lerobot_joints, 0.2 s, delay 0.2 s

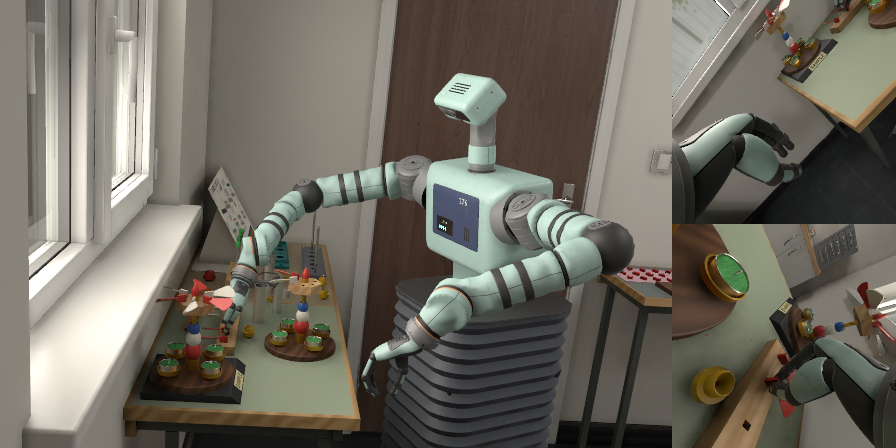R joints 71 47 -78 76 81 -30 -12, 626 -135 39, 33 -10 -94, 44 90 6, 0, tips 13 32 104, 14 44 105, 5 36 59. L joints 61 92 -74 105 97 -33 13, 499 377 113, 0 0 -100, -91 42 0, 19, tips 13 -24 105, 20 -55 105, 5 -55 105. Torso joints 240. Base. Camera 1144 1347 689, -46 -86 -23, -89 45 9
{"right_j1.pos": 70.6, "right_j2.pos": 46.8, "right_j3.pos": -78.3, "right_j4.pos": 76.4, "right_j5.pos": 81.0, "right_j6.pos": -30.1, "right_j7.pos": -12.4, "right_grip.pos": 0, "right_thumb_x.pos": 12.9, "right_thumb_y.pos": 31.5, "right_thumb_z.pos": 103.6, "right_index_x.pos": 14.2, "right_index_y.pos": 44.0, "right_index_z.pos": 105.0, "right_middle_x.pos": 5.4, "right_middle_y.pos": 36.3, "right_middle_z.pos": 59.5, "left_j1.pos": 61.1, "left_j2.pos": 92.0, "left_j3.pos": -74.3, "left_j4.pos": 104.6, "left_j5.pos": 96.9, "left_j6.pos": -32.7, "left_j7.pos": 12.6, "left_grip.pos": 23, "left_thumb_x.pos": 12.8, "left_thumb_y.pos": -23.7, "left_thumb_z.pos": 104.8, "left_index_x.pos": 19.8, "left_index_y.pos": -55.4, "left_index_z.pos": 105.4, "left_middle_x.pos": 5.5, "left_middle_y.pos": -54.9, "left_middle_z.pos": 105.2, "t1.pos": 239.5, "forward.pos": 0.0, "left.pos": 0.0, "turn_left.pos": 0.0}

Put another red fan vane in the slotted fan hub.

{"right_j1.pos": 73.3, "right_j2.pos": 50.0, "right_j3.pos": -77.1, "right_j4.pos": 79.8, "right_j5.pos": 88.2, "right_j6.pos": -33.4, "right_j7.pos": -16.9, "right_grip.pos": 0, "right_thumb_x.pos": 14.1, "right_thumb_y.pos": 43.7, "right_thumb_z.pos": 100.1, "right_index_x.pos": 16.7, "right_index_y.pos": 30.8, "right_index_z.pos": 100.5, "right_middle_x.pos": 5.4, "right_middle_y.pos": 36.4, "right_middle_z.pos": 56.0, "left_j1.pos": 61.1, "left_j2.pos": 92.0, "left_j3.pos": -74.3, "left_j4.pos": 104.6, "left_j5.pos": 96.8, "left_j6.pos": -32.7, "left_j7.pos": 12.6, "left_grip.pos": 23, "left_thumb_x.pos": 13.0, "left_thumb_y.pos": -23.7, "left_thumb_z.pos": 104.8, "left_index_x.pos": 19.8, "left_index_y.pos": -55.5, "left_index_z.pos": 105.6, "left_middle_x.pos": 5.5, "left_middle_y.pos": -55.1, "left_middle_z.pos": 105.5, "t1.pos": 239.6, "forward.pos": 0.0, "left.pos": 0.0, "turn_left.pos": 0.0}
